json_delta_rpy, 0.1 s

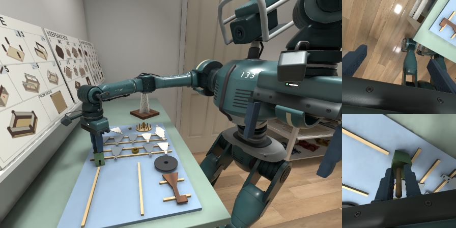R 599 -178 871, 0 0 -100, 45 -89 0, 19. L 332 301 1072, 0 0 -100, 0 -100 0, 110. Base. Camera 612 413 1209, -46 -82 -34, -88 48 4

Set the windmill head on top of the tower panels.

{"right": {"grip": 0.00}}
